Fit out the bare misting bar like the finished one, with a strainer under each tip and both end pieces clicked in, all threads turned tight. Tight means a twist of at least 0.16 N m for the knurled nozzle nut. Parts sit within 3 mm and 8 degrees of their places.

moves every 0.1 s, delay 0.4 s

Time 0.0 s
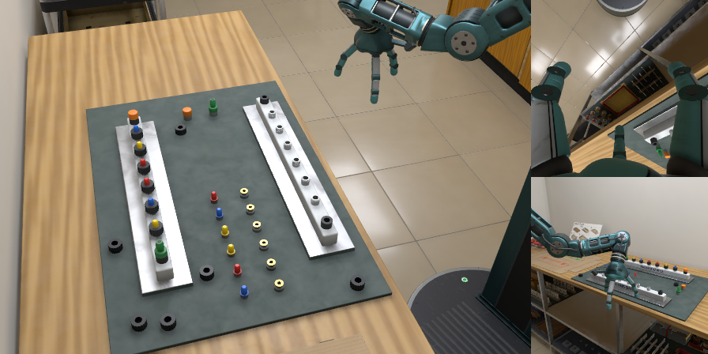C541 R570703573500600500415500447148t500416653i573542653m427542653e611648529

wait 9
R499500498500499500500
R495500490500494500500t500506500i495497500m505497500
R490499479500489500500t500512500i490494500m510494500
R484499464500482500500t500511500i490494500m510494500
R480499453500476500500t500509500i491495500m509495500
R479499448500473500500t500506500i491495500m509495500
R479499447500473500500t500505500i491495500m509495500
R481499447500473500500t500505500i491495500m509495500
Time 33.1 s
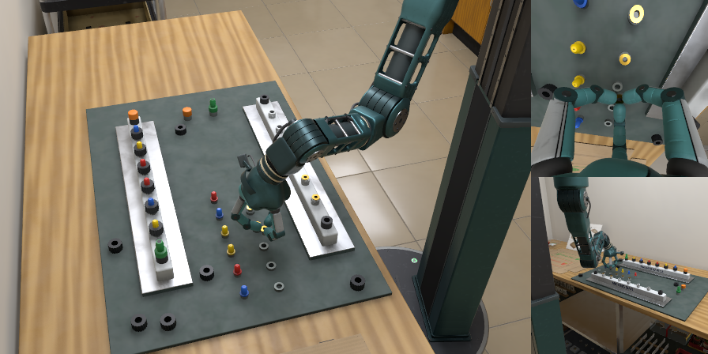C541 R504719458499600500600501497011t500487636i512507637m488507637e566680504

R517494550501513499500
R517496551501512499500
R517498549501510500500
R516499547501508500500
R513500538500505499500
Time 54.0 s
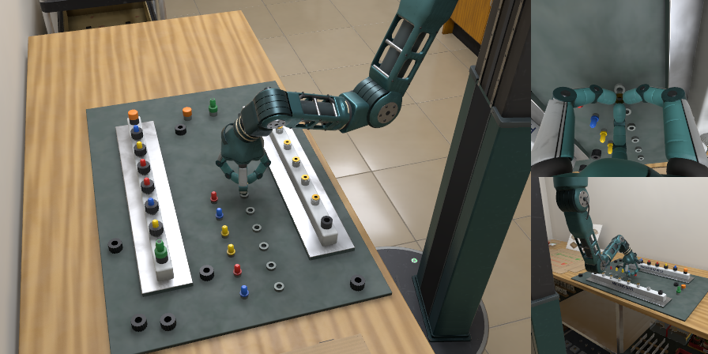C541 R492724496500600500587500451011t500486636i513507636m489506636e564683517

R512486547501512500500
R513490548500514500500
R513493549500514500500
R513495549501514499500
R513497549501513499500
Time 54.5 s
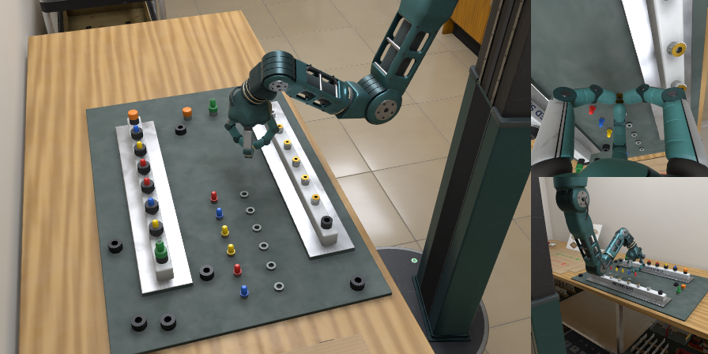C541 R496711512500600500581500442011t500486636i513507636m489506636e565684522

R513498549501511500500
R512499546501508500500
R511499540501505500500
R508500530501503500500
R505500520
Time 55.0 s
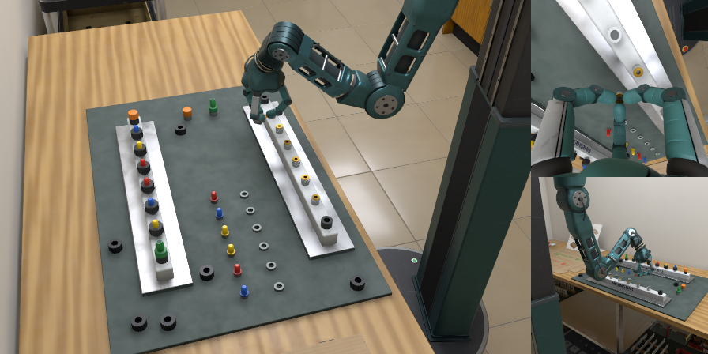C541 R503708538500600499564500423011t500486636i513507636m489506636e569686530

R502500510
hold
hold
R500510499
R501519498
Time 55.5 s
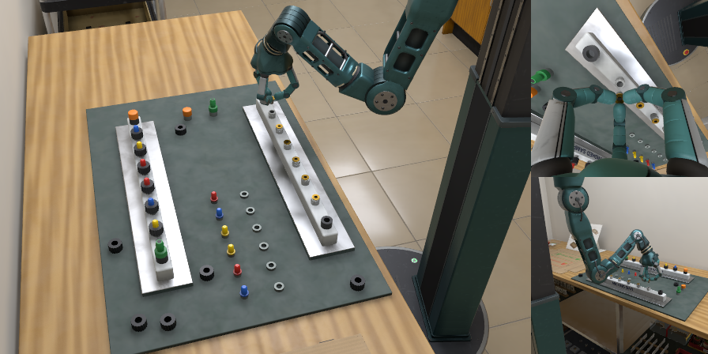C541 R508707557500600500557500418011t500486636i513507636m489506636e572687535

R501519499
R500515499
R500512500
R500510500
R500506500499501500500
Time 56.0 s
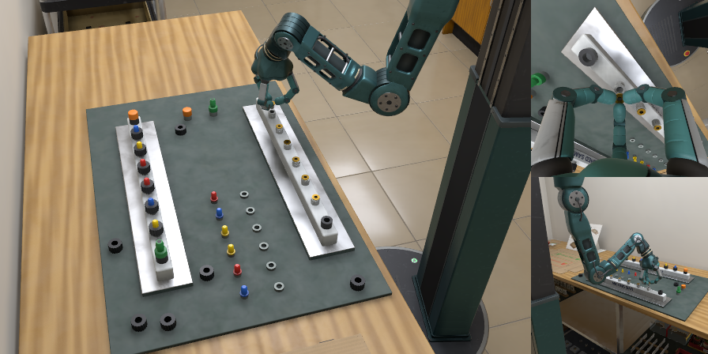C541 R508711557500600500557500418011t500486636i513507636m489506636e575687535

R500502500
R500500500500500500500
hold
Ri495497497m504498498
R500500500500501500500t500501499i498499499m501499499
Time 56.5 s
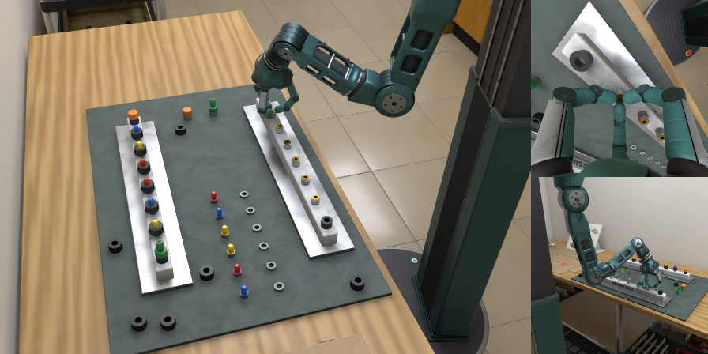C541 R508717557500600500556500417011t500486636i513507636m489506636e577688534

R500500500500502500500t500499500i501500500m499500500
R500500500500502500500t500498500i501501500m499501500
R499498499t500497500i502501500m498501500
R499493497500499500500t500495500i505503500m495503500
R498488492500497500500m494503500
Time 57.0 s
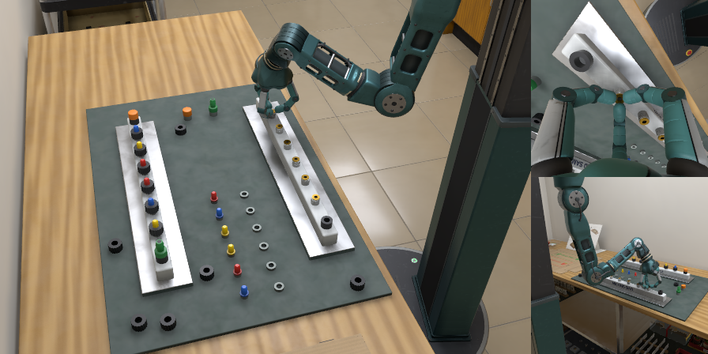C541 R508717557500600500555500417011t500486636i513507636m489506636e577688534

R495488477t500497500
R492490461500498500500
R490494451500498500500
R489497447500497500500
R489499446500495499500
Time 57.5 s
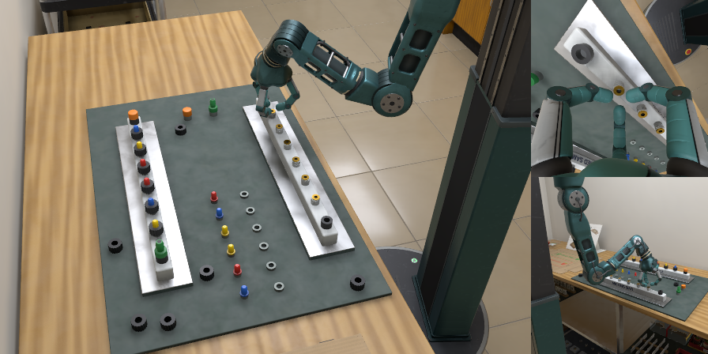C541 R507714555500600500556500417022t500480636i517510636m484509636e576687534

R489499446499495500500
R489501447499494500500
R489502447499494500500
R488502446499494500500
R488503446499493500500
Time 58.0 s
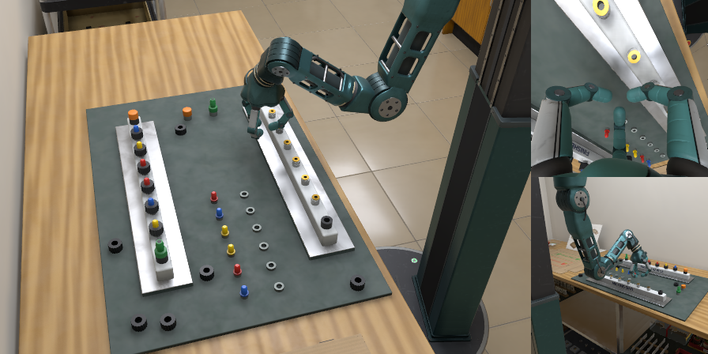C541 R503712531500600501561501420024t500480636i518510636m482510636e570686527

R488503446499493500500
R489504446500494500500
R489505447500494500500
R489505447499494500500
R489506447499495501500
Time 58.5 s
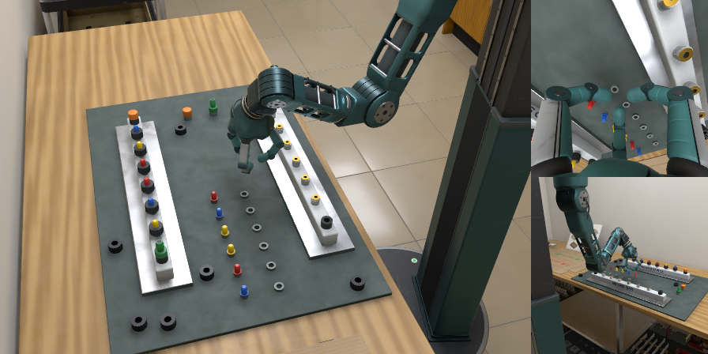C541 R496713499500600500570500429024t500480636i518510636m482510636e562682516

R489507447499496501500
R489507449499497500500
R490507454499498500500
R493507466
R496506478
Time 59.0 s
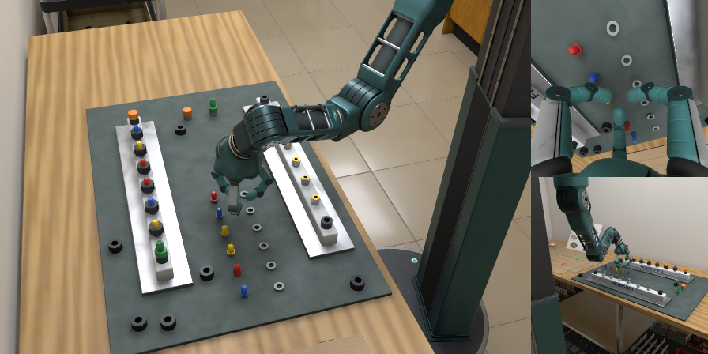C541 R490716470500600501577500436024t500480636i518510636m482510636e554673501

R498503490
hold
hold
hold
hold
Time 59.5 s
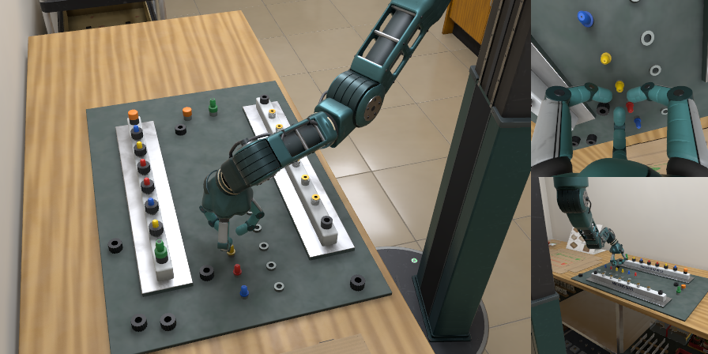C541 R486719452500600500579500438024t500480636i518510636m482510636e547660487

R500507501
R500514501
R501519501
R500519500
R500516500500499500500
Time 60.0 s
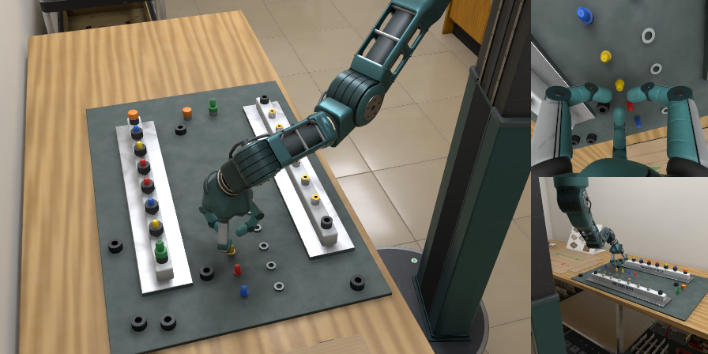C541 R486720451500600500579500438024t500480636i518510636m482510636e547660487

R500510500
R500505500
hold
hold
hold
